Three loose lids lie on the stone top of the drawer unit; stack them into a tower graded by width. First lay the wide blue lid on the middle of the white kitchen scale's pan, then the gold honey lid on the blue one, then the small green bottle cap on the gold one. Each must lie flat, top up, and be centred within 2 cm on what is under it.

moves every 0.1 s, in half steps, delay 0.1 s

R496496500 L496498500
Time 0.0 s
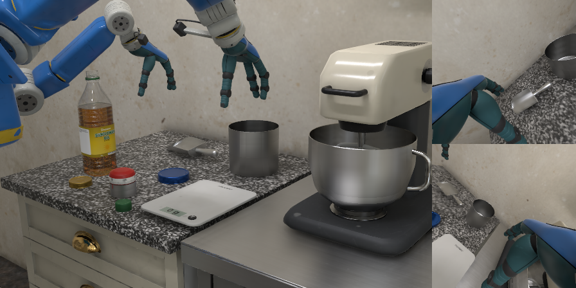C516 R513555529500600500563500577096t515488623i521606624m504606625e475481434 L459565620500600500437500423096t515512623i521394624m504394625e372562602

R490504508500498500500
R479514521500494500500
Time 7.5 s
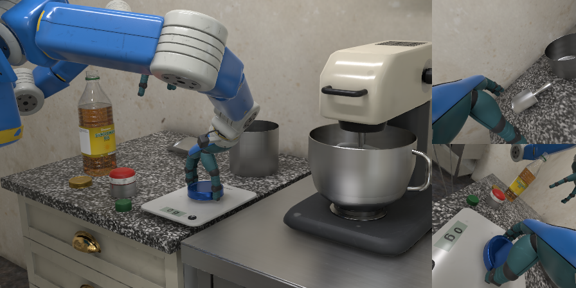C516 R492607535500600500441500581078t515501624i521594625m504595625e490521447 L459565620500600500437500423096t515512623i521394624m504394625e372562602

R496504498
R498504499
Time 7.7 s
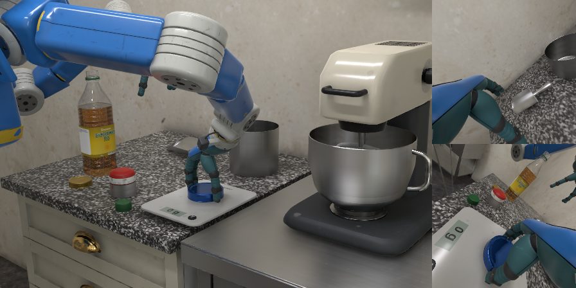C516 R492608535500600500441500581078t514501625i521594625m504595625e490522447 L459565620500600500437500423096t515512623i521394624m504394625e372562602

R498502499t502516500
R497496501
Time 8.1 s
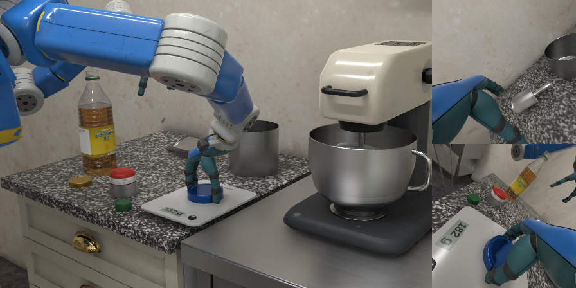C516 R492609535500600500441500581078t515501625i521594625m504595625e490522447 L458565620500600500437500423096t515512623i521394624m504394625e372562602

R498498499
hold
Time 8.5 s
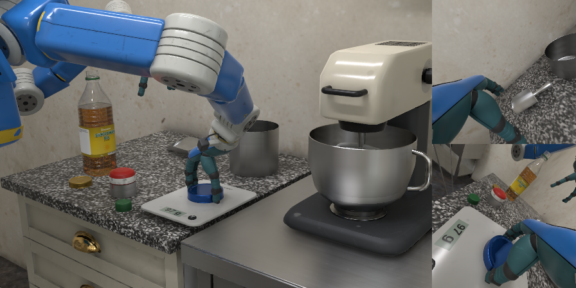C516 R492609535500600500441500581078t515501624i521594625m504595625e490522447 L458565620500600500437500423096t515512623i521394624m504394625e372562602

Rt500507500i500495500m500498500
Rt500499500i500501500m500501500
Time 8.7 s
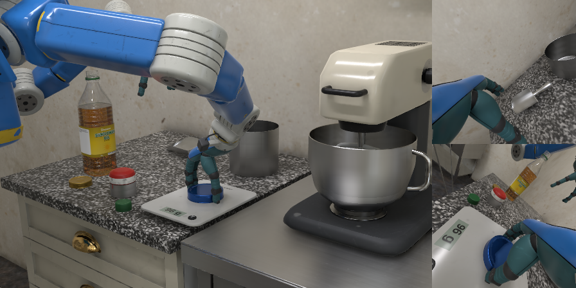C516 R492609535500600500441500581078t515501625i521594625m504595625e490522447 L458565620500600500437500423096t515512623i521394624m504394625e372562602

Rt500498500i500502500m500503500
R498492499t500496500i500504500m500505500
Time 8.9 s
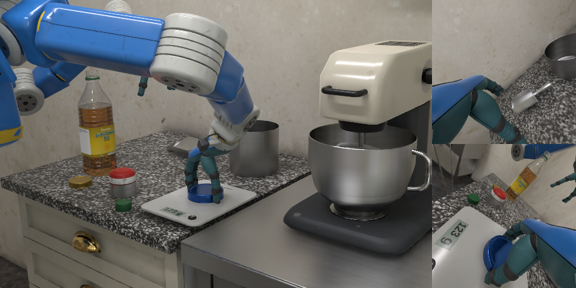C516 R492609535500600500441500581081t515500624i521595625m504596625e490522447 L459565620500600500437500423096t515512623i521394624m504394625e372562602

R496478498t500492500i500506500m500509500
R494462499t500492499i500504500m500506500
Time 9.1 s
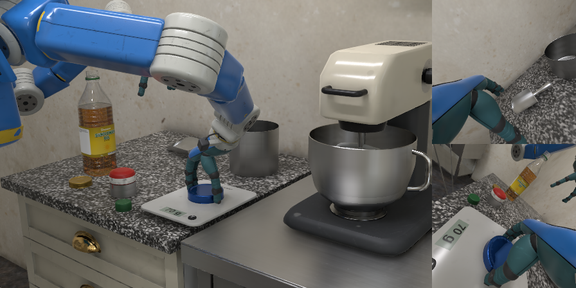C516 R492608535500600500441500581086t515497624i521597625m504599625e490522447 L459565620500600500437500423096t515512623i521394624m504394625e372562602

R479446502500496500500i500503500
R461438500500490500500i500502500
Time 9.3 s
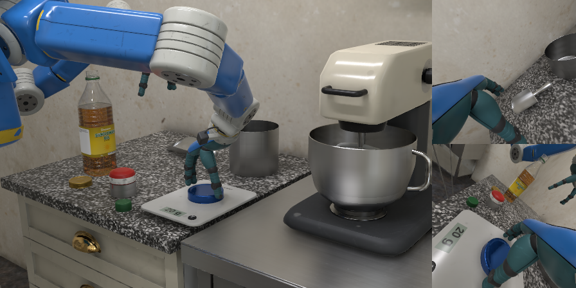C516 R491604535500600500441501581096t515491624i521601625m504604625e490520447 L459565620500600500437500423096t515512623i521394624m504394625e372562602

R432444500500486500500
R410458499500484500500
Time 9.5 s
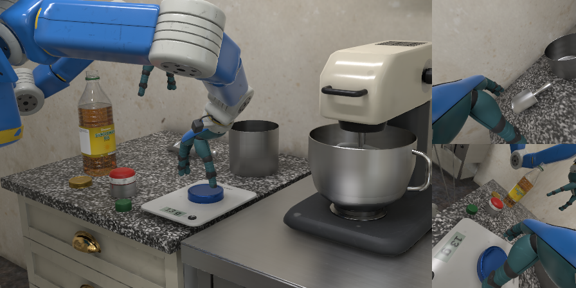C516 R487598535501600500438501579096t515491624i521603625m504604625e490516446 L459565620500600500437500423096t515512623i521394624m504394625e372562602

R395472498500482500500
R393484497500478500500
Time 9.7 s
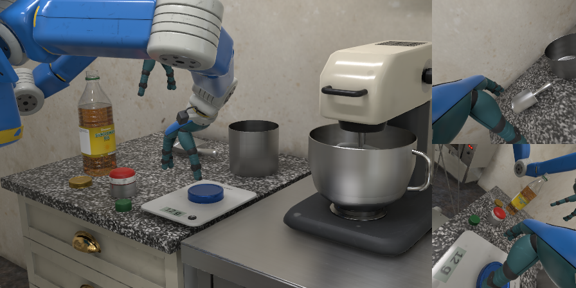C516 R474594535501600500432501574096t515491623i521603625m504604625e489513444 L458565620500600500437500423096t515512623i521394624m504394625e372562602

R392492501500478500500
R389494507499478502500
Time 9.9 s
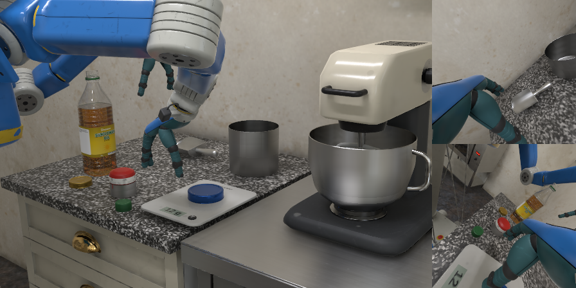C516 R467593535501600500428501569096t515491623i521603625m504604625e489513445 L458565620500600500437500423096t515512623i521394624m504394625e372562602

R392494519499478502500e517538539
R395494531500480500500
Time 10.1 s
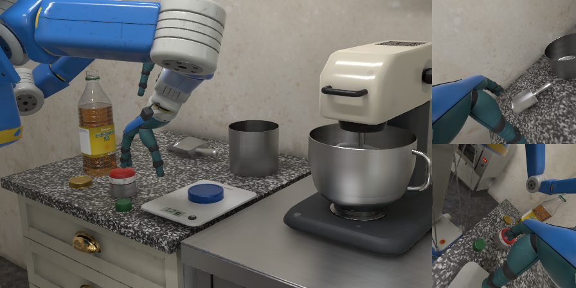C516 R456593536501600500423501564096t515491623i521603625m504604625e490516447 L458565620500600500437500423096t515512623i521394624m504394625e372562602

R399496544500482500500
R405496553502484501500
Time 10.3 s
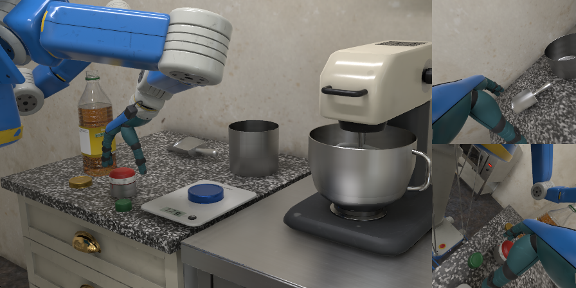C516 R445593539501600500419501558096t515491623i521603625m504604625e492520452 L459565620500600500437500423096t515512623i521394624m504394625e372562602

R414496564
R421496572500496500500
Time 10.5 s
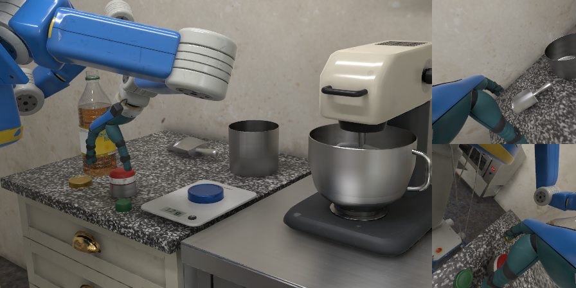C516 R436593545501600500416500554096t515491623i521603625m504604625e494528460 L459565620500600500437500423096t515512623i521394624m504394625e372562602

R425498578
R430502582
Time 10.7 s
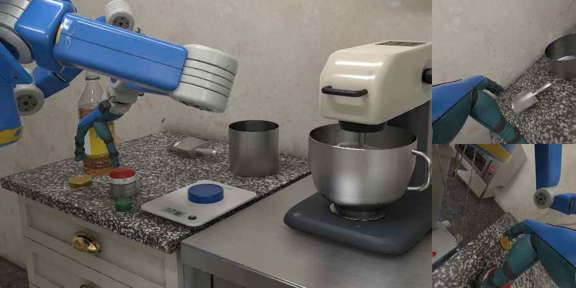C516 R428593552501600500415501553096t515491623i521603625m504604625e495535471 L459565620500600500437500423096t515512623i521394624m504394625e372562602

R433512584
R438524577
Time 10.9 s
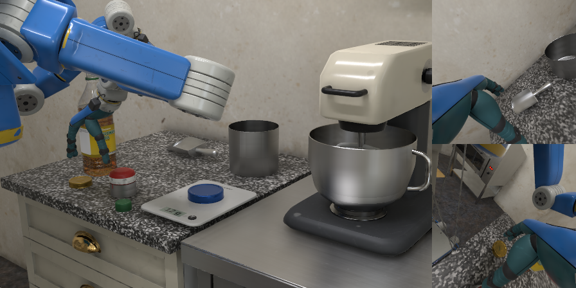C516 R422593561501600500415501553096t515491623i521603625m504604625e493541483 L459565620500600500437500423096t515512623i521394624m504394625e372562602

R449542563
R463552542
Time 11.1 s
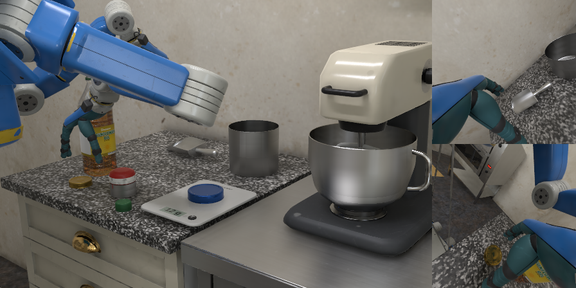C516 R416597569501600499415501553096t515491623i521603625m504604625e490546493 L458565620500600500437500423096t515512623i521394624m504394625e372562602

R478550523502500501500
R491540509
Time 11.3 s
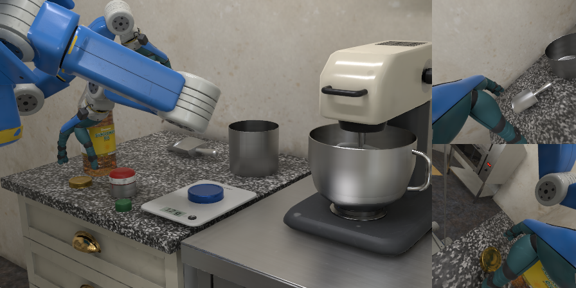C516 R412603573501600499415501553096t515491623i521603625m504604625e487551499 L458565620500600500437500423096t515512623i521394624m504394625e373562602

R497524501
hold
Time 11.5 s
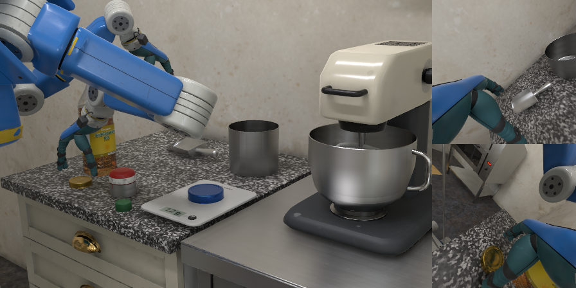C516 R412607573500600500415500553096t515491623i521603625m504604625e485554499 L458565620500600500437500423096t515512623i521394624m504394625e372562602

hold
hold
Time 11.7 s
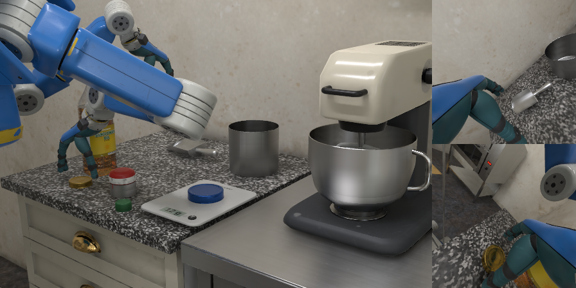C516 R412607573500600500415500553096t515491623i521603625m504604625e485554499 L458565620500600500437500423096t515512623i521394624m504394625e372562602

R502512495t500509501i500489500m500488500
R506524492
R503530493i500490500m500488500
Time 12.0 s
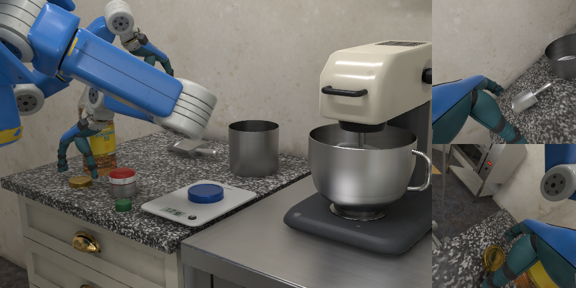C516 R412609573500600500415500553087t515495624i521596626m504598625e485555498 L458565620500600500437500423096t515512623i521394624m504394625e372562602

R502524496t500505500
R499514497t500505500i500498500
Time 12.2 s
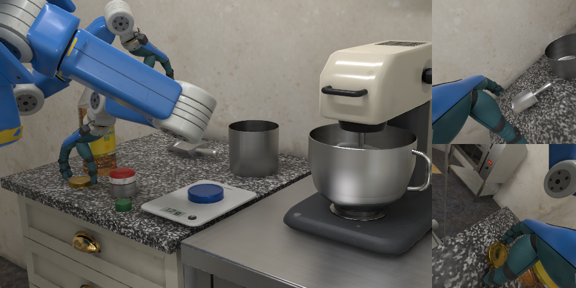C516 R413611572500600500415500553078t515499624i521592626m504592625e484555497 L458565620500600500437500423096t515512623i521394624m504394625e372562602

Ri500498500
Rt500509501i500494500m500497500
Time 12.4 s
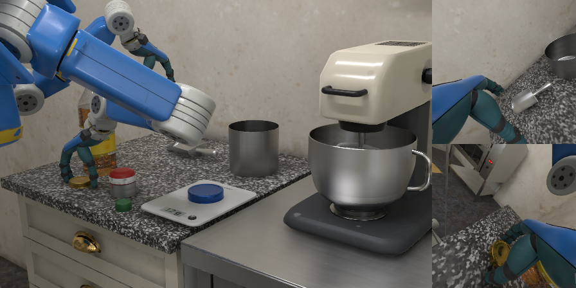C516 R413613572500600500415500553074t515501624i521590626m504590625e484556497 L458565620500600500437500423096t515512623i521394624m504394625e372562602

Rt500501500i500500499m501500500
Ri500502500
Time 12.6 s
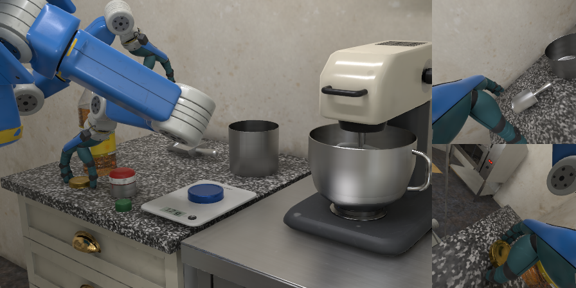C516 R413613572500600500415500553067t515506625i521587626m504589625e484556497 L458565620500600500437500423096t515512623i521394624m504394625e372562602

R498498499
Rt500503500i500494500m500495500
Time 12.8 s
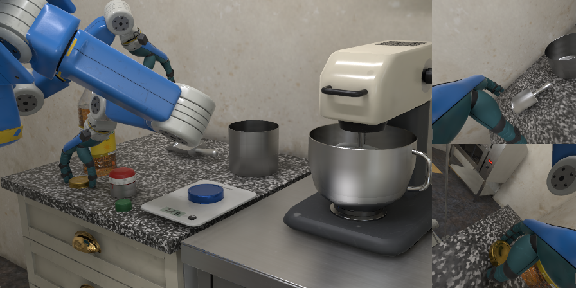C516 R413613572500600500415500553068t515505625i521588625m504589625e484556497 L458565620500600500437500423096t515512623i521394624m504394625e372562602

Ri500496500
Rt500504500i500496500
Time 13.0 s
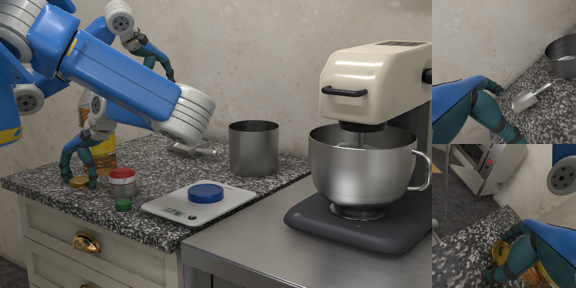C516 R413613572500600500415500553069t515505625i521589626m504589625e484556497 L458565620500600500437500423096t515512623i521394624m504394625e372562602

Rt500504500i500495500m500495500
Rm500495500
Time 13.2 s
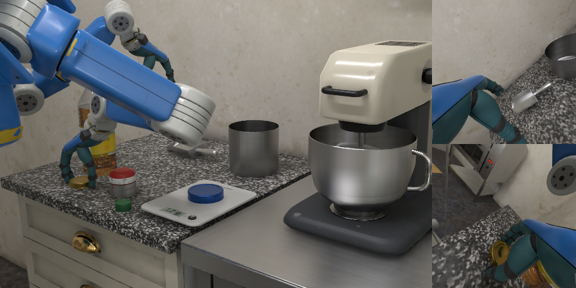C516 R413613572500600500415500553062t515508625i521585626m504585625e484556497 L458565620500600500437500423096t515512623i521394624m504394625e372562602

Rt500504500m500495500
Rt500504500i500495500m500495500
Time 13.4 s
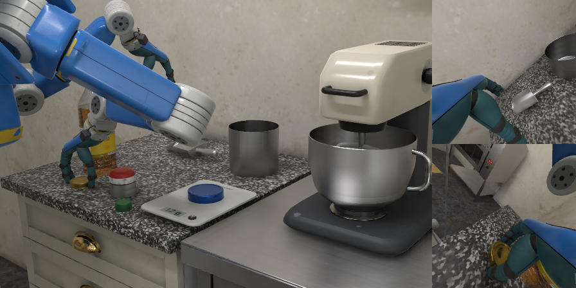C516 R413613572500600500415500553058t515510625i521582625m504582625e484556497 L458565620500600500437500423096t515512623i521394624m504394625e372562602

Rt500499500i500495500m500501500
Ri500499500m500501500
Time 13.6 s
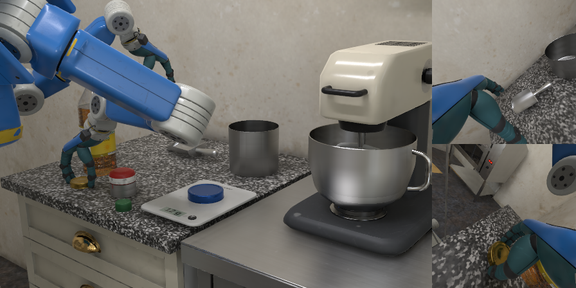C516 R413613572500600500415500553055t515510625i521580626m504581625e484556497 L458565620500600500437500423096t515512623i521394624m504394625e372562602

Rt500506500i500498500m500498500
Rt500513499i500495499m500496499
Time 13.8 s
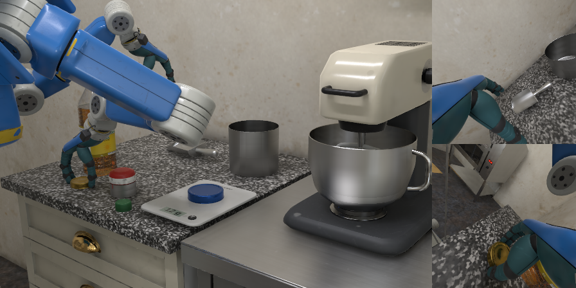C516 R413613572500600500415500553057t515508625i521579626m504581625e484556497 L458565620500600500437500423096t515512623i521394624m504394625e372562602

Rt501517498i500492499m500494499
R498496499i500491499
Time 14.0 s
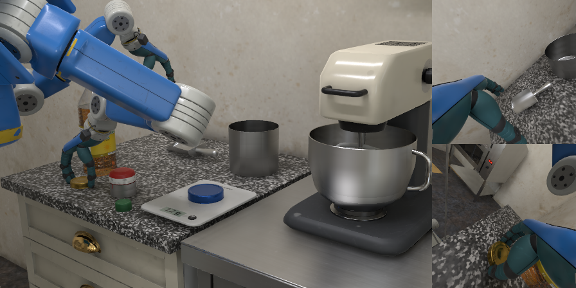C516 R413613572500600500415500553054t515511625i521579625m504581625e484556497 L458565620500600500437500423096t515512623i521394624m504394625e372562602

R498480499t501515498i499490499m500493499
R501460494
